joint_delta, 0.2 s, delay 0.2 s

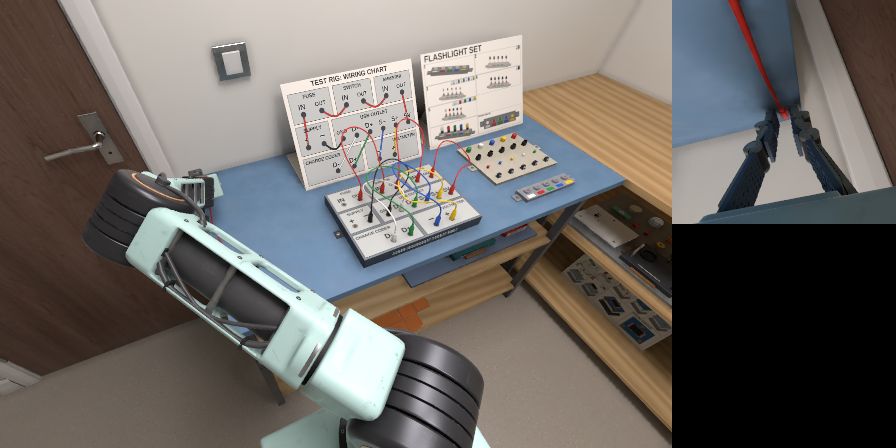R joints -39 74 -39 75 -29 -11 -108, 820 165 22, 79 1 -61, -1 100 0, 18. Torso joints 370. Base. Camera -8 103 684, 61 -27 -75, -41 -91 0

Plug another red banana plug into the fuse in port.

R501509497492505498501491 B500500500
